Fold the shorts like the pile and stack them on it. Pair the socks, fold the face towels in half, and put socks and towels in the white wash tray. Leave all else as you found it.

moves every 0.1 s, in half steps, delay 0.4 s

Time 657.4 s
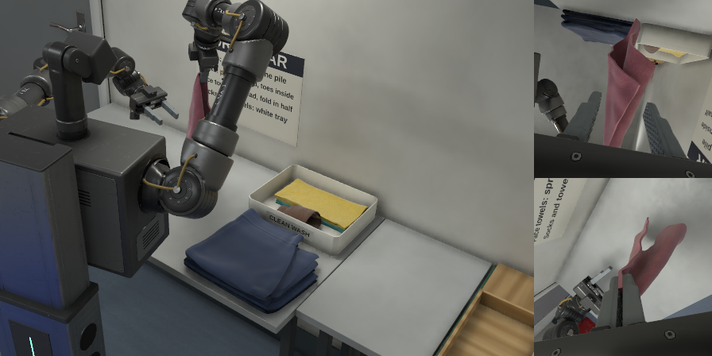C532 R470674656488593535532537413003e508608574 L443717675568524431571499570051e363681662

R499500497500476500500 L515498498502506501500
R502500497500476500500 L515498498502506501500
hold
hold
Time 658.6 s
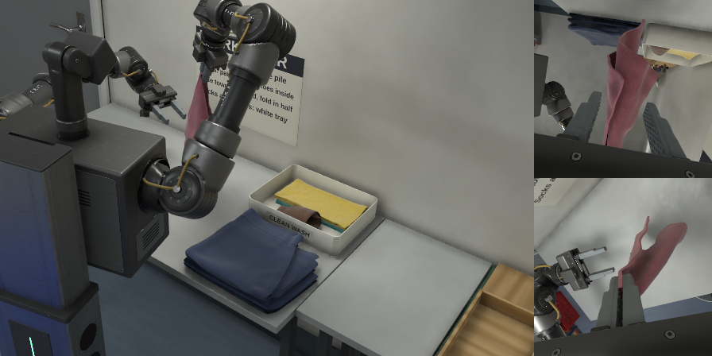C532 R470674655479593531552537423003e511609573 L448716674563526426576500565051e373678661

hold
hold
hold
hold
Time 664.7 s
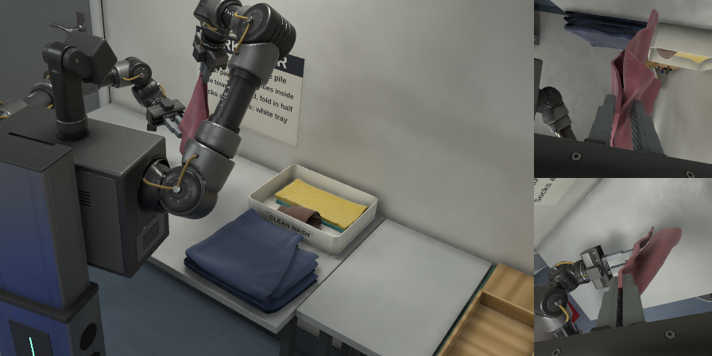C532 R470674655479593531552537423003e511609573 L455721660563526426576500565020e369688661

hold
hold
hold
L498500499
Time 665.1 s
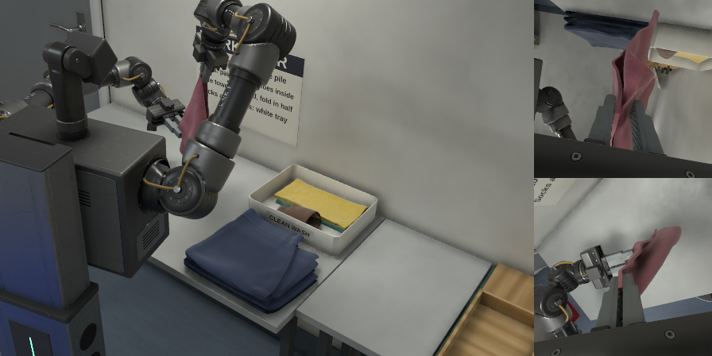C532 R470674655479593531552537423003e511609573 L455721660563526426576500565020e369688661

L494498501
L491496504
L489496507
L490498505
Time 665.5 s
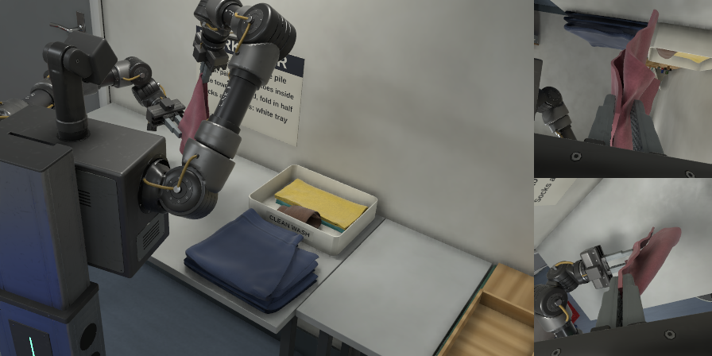C532 R470674655479593531552537423003e511609573 L455721660563526426576500565020e369688661

L495498504
hold
L500498500
hold
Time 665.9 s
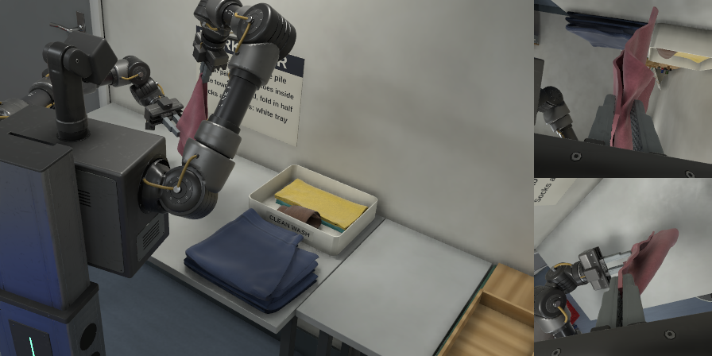C532 R470674655479593531552537423003e511609573 L454720661563526426576500565020e368687661

hold
hold
hold
hold
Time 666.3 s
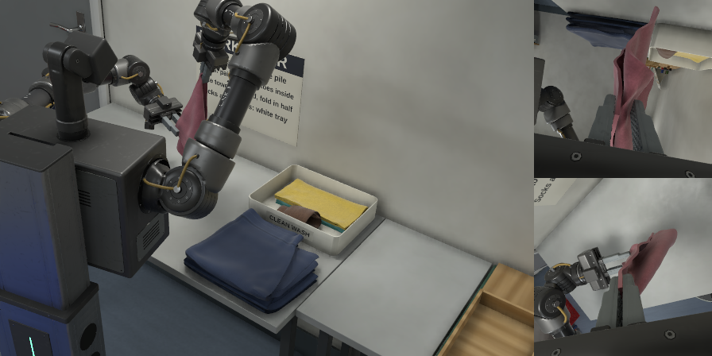C532 R470674655479593531552537423003e511609573 L453720661563526426576500565020e368686661

hold
hold
L500500500500500500532
hold
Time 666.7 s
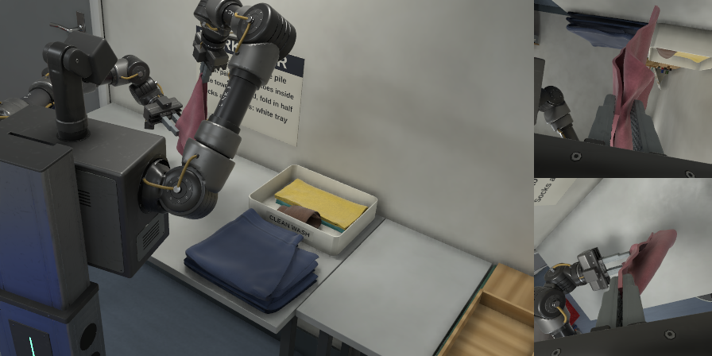C532 R470674655479593531552537423003e511609573 L453720661563526426576500565020e368686661

hold
hold
hold
hold
L502500501
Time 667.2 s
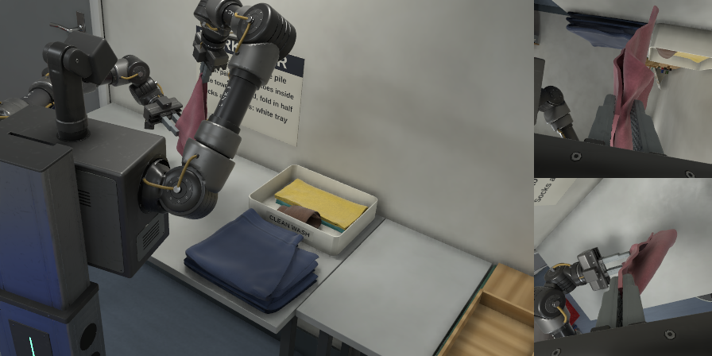C532 R470674655479593531552537423003e511609573 L453720661563526426576500565039e368686661

L507500504
L510500506
hold
hold
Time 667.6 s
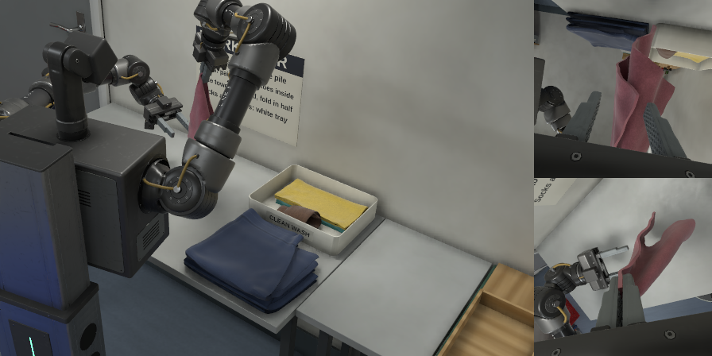C532 R470674655479593531552537423003e511609573 L453720661563526426576500565052e368686661

hold
hold
hold
hold
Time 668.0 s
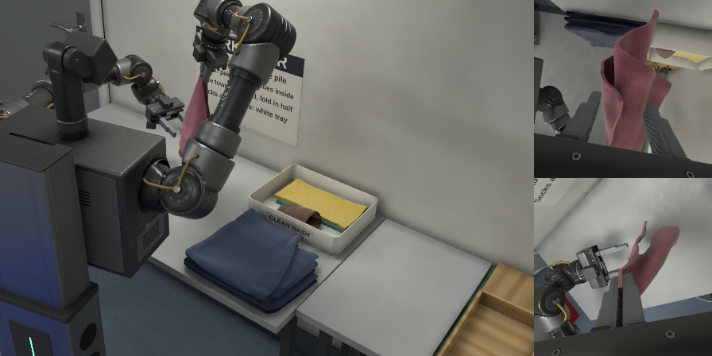C532 R470674655479593531552537423003e511609573 L455720662562526426576500565052e370685661

hold
hold
hold
hold
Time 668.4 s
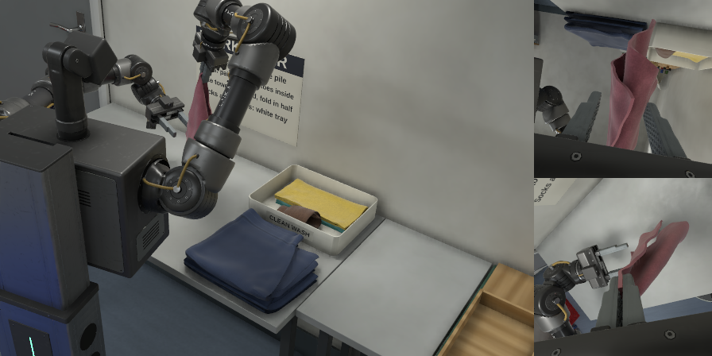C532 R470674655479593531552537423003e511609573 L455720662563526426576500565052e370685661

hold
hold
hold
hold
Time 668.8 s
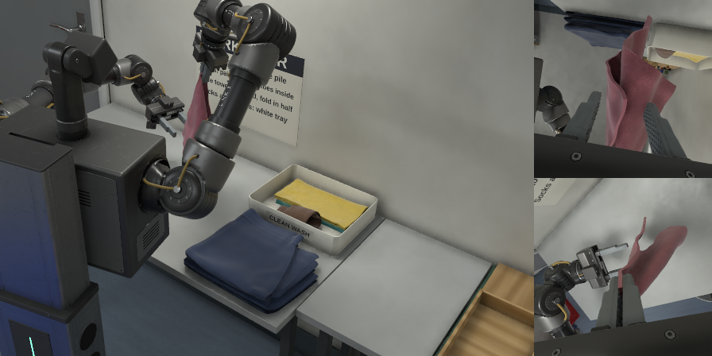C532 R470674655479593531552537423003e511609573 L455720662563526426576500565052e370685661

hold
hold
hold
hold
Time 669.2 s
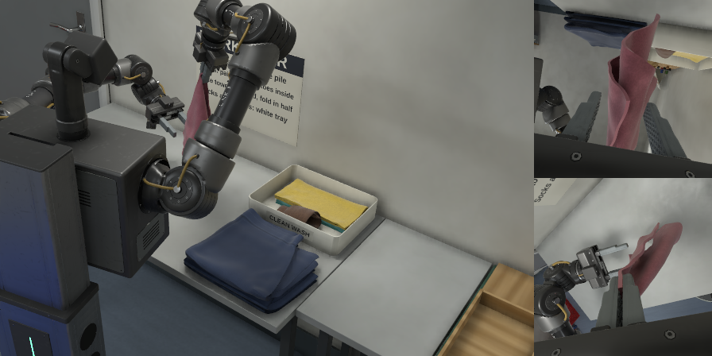C532 R470674655479593531552537423003e511609573 L455720662563526426576500565052e370685661

hold
hold
hold
hold
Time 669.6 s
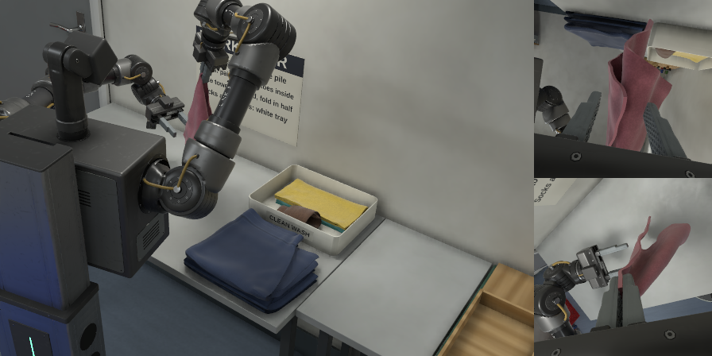C532 R470674655479593531552537423003e511609573 L455720662563526426576500565052e370685661

hold
hold
hold
hold
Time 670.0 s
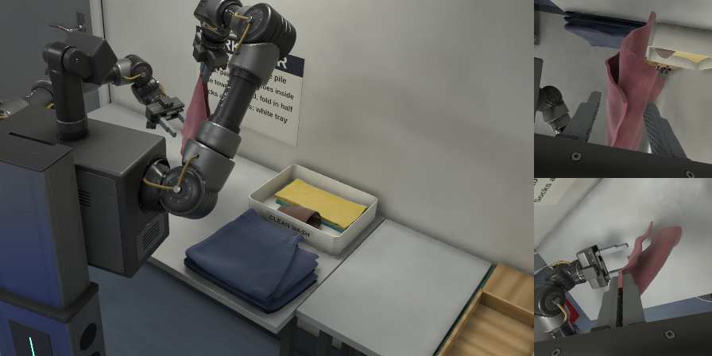C532 R470674655479593531552537423003e511609573 L455720662563526426576500565052e370685661

hold
hold
hold
hold
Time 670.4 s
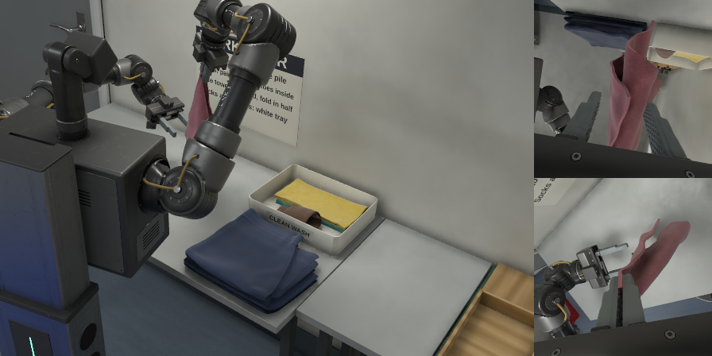C532 R470674655479593531552537423003e511609573 L455720662563526426576500565052e370685661

hold
hold
hold
hold
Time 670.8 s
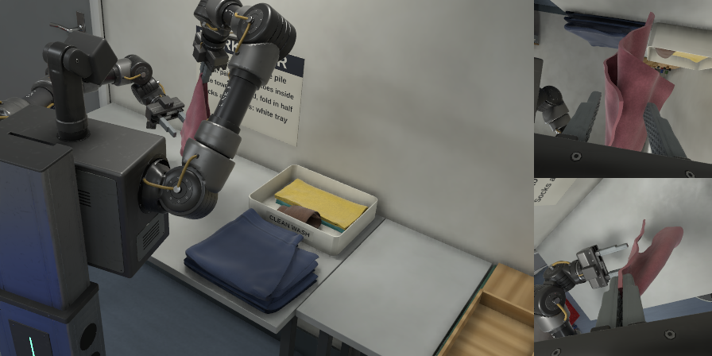C532 R470674655479593531552537423003e511609573 L455720662563526426576500565052e370685661

hold
hold
hold
hold
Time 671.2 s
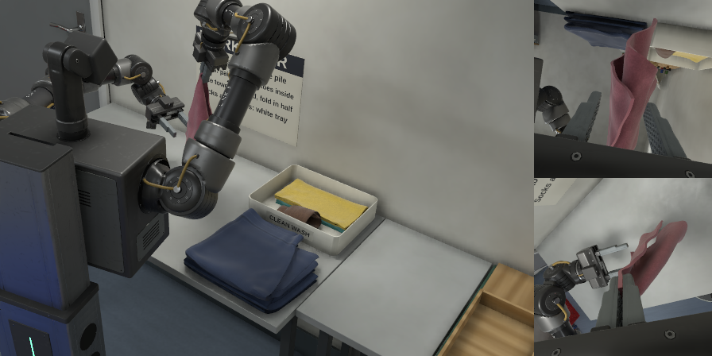C532 R470674655479593531552537423003e511609573 L455720662563526426576500565052e370685661

hold
hold
hold
hold
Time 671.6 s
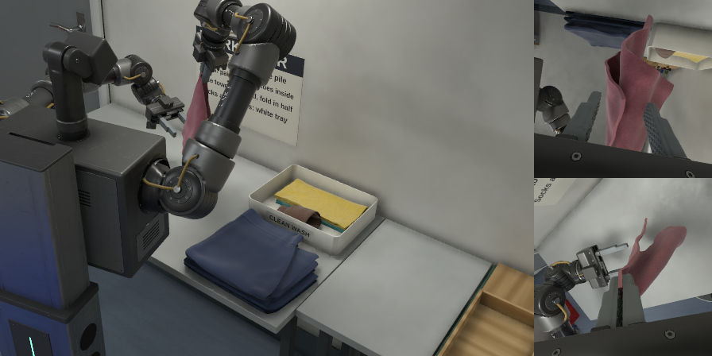C532 R470674655479593531552537423003e511609573 L455720662563526426576500565052e370685661

hold
hold
hold
hold
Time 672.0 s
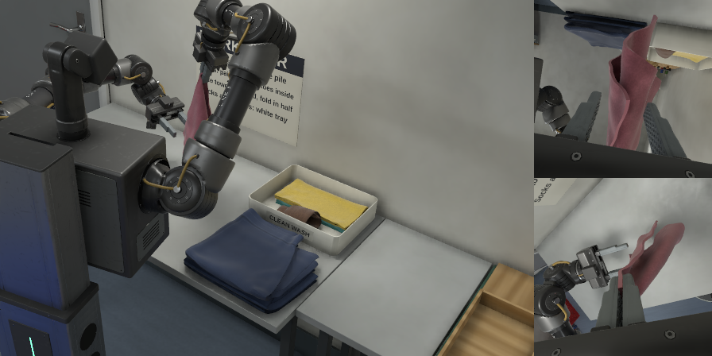C532 R470674655479593531552537423003e511609573 L455720662563526426576500565052e370685661

hold
hold
hold
hold
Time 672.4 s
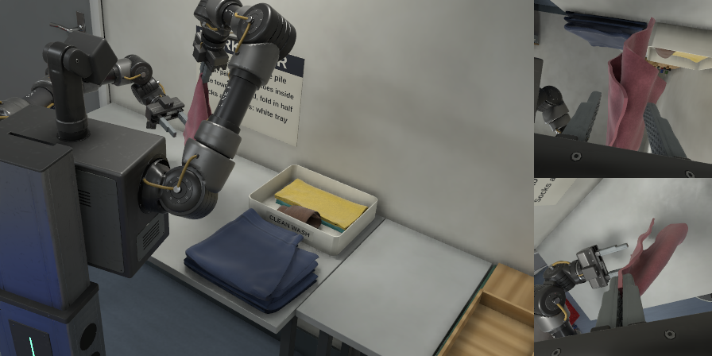C532 R470674655479593531552537423003e511609573 L455720662563526426576500565052e370685661

hold
hold
hold
hold
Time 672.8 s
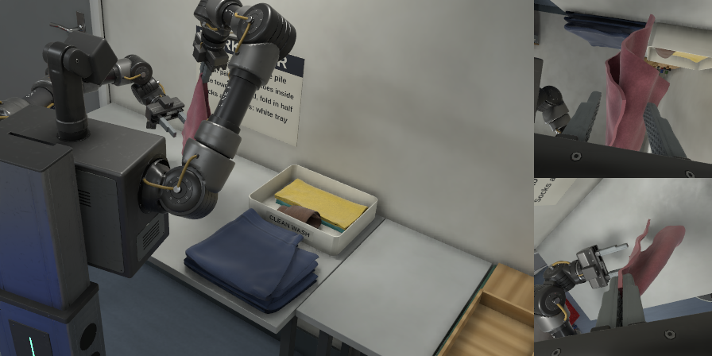C532 R470674655479593531552537423003e511609573 L455720662563526426576500565052e370685661

hold
hold
hold
hold
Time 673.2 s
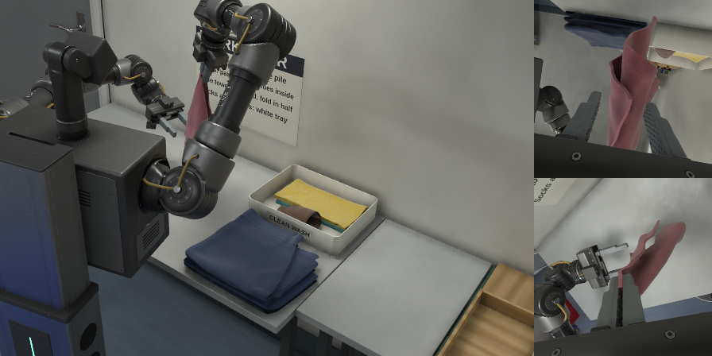C532 R470674655479593531552537423003e511609573 L455720662563526426576500565052e370685661

hold
hold
hold
hold
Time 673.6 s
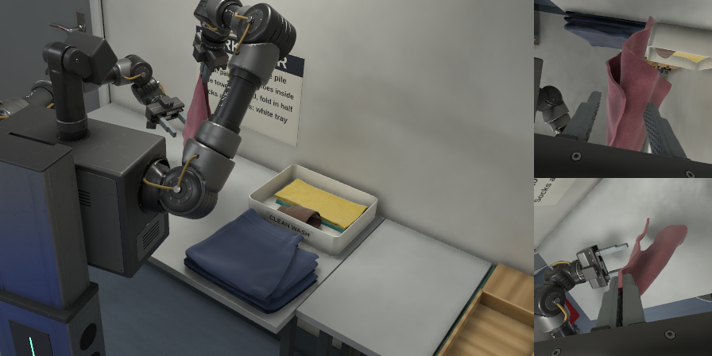C532 R470674655479593531552537423003e511609573 L455720662563526426576500565052e370685661

hold
hold
hold
hold
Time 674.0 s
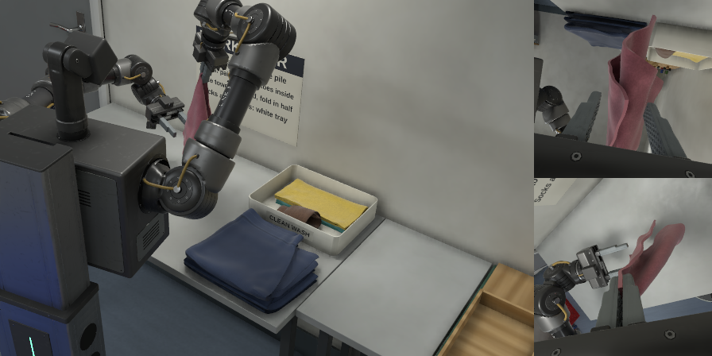C532 R470674655479593531552537423003e511609573 L455720662563526426576500565052e370685661

hold
hold
hold
L500500500500500500488
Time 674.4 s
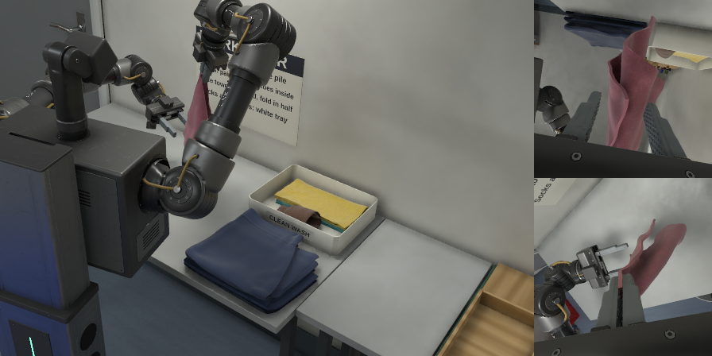C532 R470674655479593531552537423003e511609573 L455720662563526426576500565052e370685661

L498500499500500500476
L499500497
L500500496500500500494
L502502492
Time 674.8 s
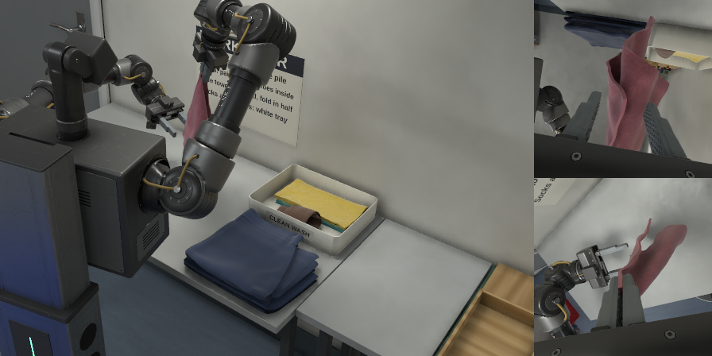C532 R470674655479593531552537423003e511609573 L455720662563526426576500565047e370685661

L504504490
L506504487
L507504488
L505504491
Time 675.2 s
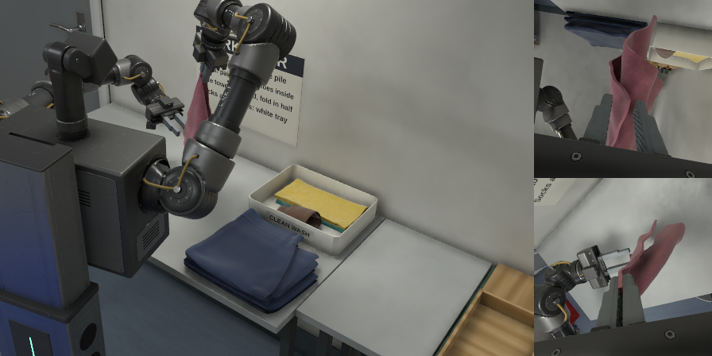C532 R470674655479593531552537423003e511609573 L455720662563526426576500565026e370686661

L502502497500500500497
hold
hold
hold
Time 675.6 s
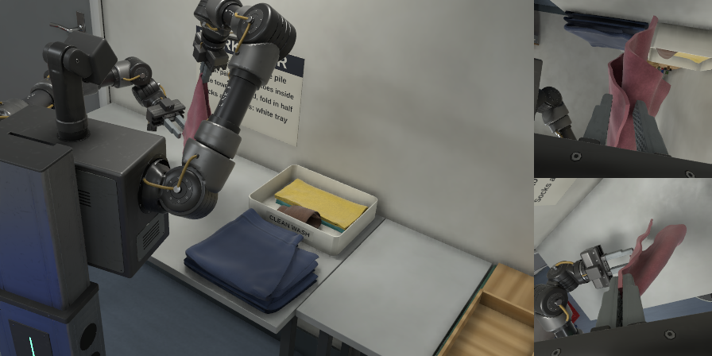C532 R470674655479593531552537423003e511609573 L456722659563526426576500565026e369688661

hold
hold
hold
hold
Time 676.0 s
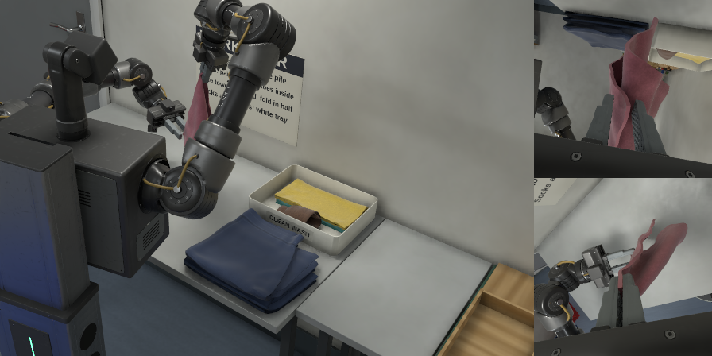C532 R470674655479593531552537423003e511609573 L456722659563526426576500565023e369689661

hold
L502500497
L504500493500500500477
L502500492
hold
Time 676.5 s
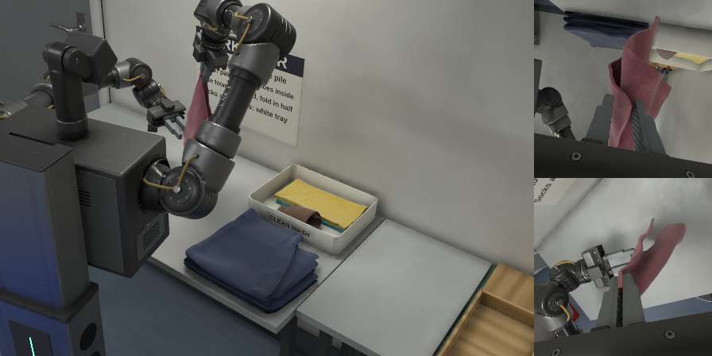C532 R470674655479593531552537423003e511609573 L456722659563526426576500565023e369688661

hold
hold
hold
hold
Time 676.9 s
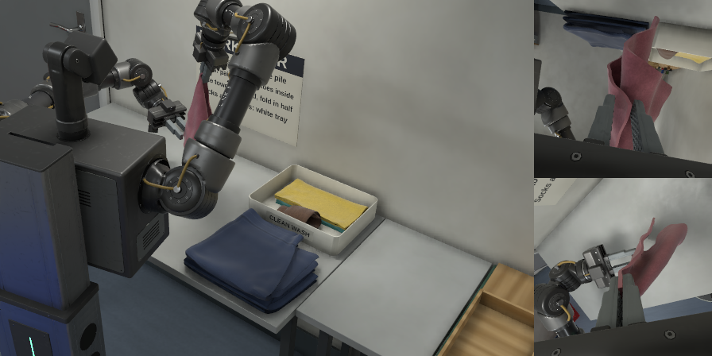C532 R470674655479593531552537423003e511609573 L457722658563526426576500565006e369690661

hold
hold
hold
hold
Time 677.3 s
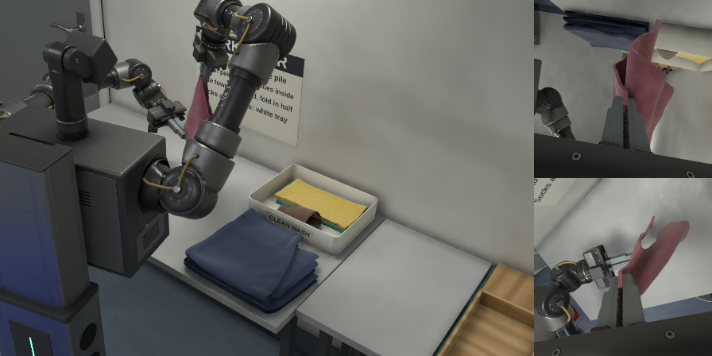C532 R470674655479593531552537423003e511609573 L457722658563526426576500565003e369690661

hold
hold
hold
hold
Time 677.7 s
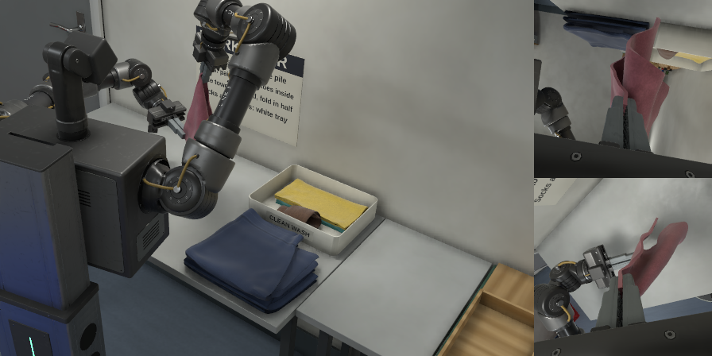C532 R470674655479593531552537423003e511609573 L456722658563526426576500565003e369690661

hold
hold
hold
hold
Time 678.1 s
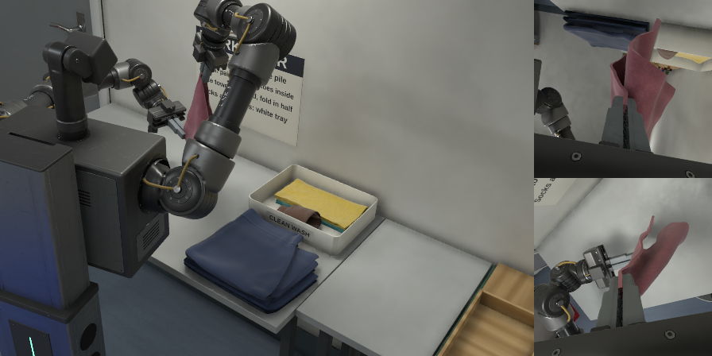C532 R470674655479593531552537423003e511609573 L456722658563526426576500565003e369690661

hold
hold
hold
hold
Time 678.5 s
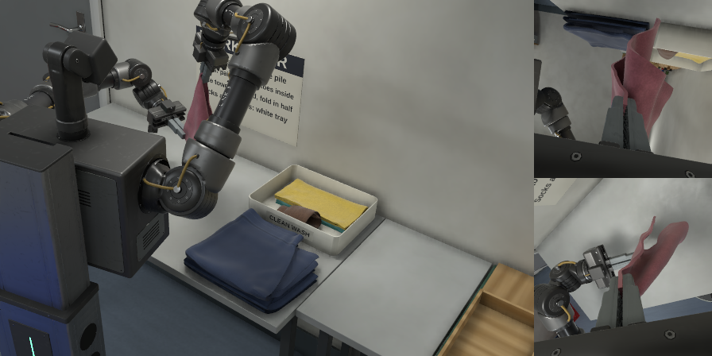C532 R470674655479593531552537423003e511609573 L456722658563526426576500565003e369690661

hold
hold
hold
hold
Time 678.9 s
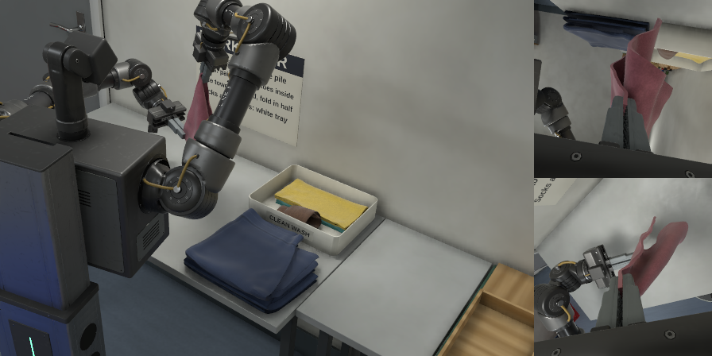C532 R470674655479593531552537423003e511609573 L457722658563526426576500565003e369690661

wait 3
R504500500500506500500 L492494505506496506500
R511500502499512502500 L482488510513490513500e455494508
R512500503501514503500 L476484516517486515500e440490510
R512500503501514503500 L476482516517486515500e447488505
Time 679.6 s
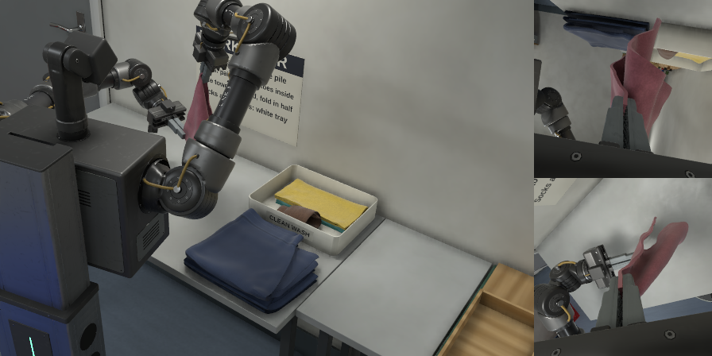C532 R470674655479593531552537423003e511609573 L457722658563526426576500565003e369690661

R514502504499514502500 L479482515517488515500
R516502505499516502500 L480482513517488515500
R516502505499516502500 L481482512517486515500
R514502504499516502500 L480482513517486515500
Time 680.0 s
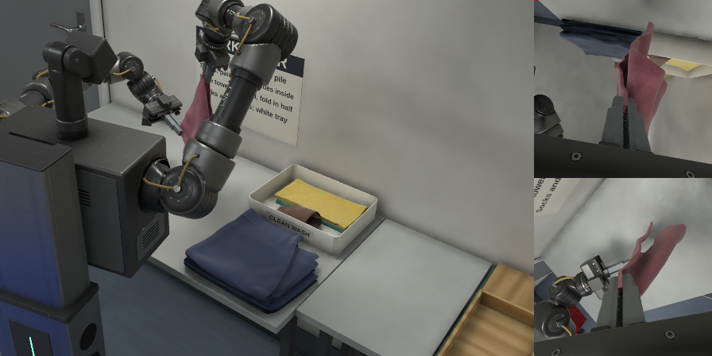C532 R472674656480593532545538419003e512610573 L453719661565538434571500570003e359688662

R512502503499514502500e499498497 L482480515517486515500e468466502
R515504502499516502500 L483480513517486515500e469460500
R515504502498516503500 L485478512517486515500e475458499
R514506504498516503500 L484478511517488515500
